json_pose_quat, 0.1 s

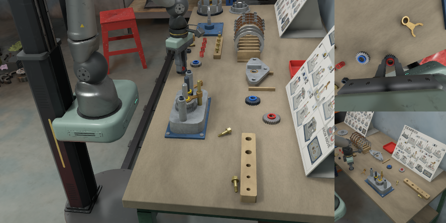R 330 129 32, 0 0 -100, -38 -93 0, 23. Camera 550 -1071 638, -20 81 -55, 98 18 -9
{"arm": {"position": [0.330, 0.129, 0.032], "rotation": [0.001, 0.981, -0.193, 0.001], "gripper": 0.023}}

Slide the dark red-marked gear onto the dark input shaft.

{"arm": {"position": [0.334, 0.114, 0.054], "rotation": [-0.001, 0.980, -0.201, -0.003], "gripper": 0.000}}
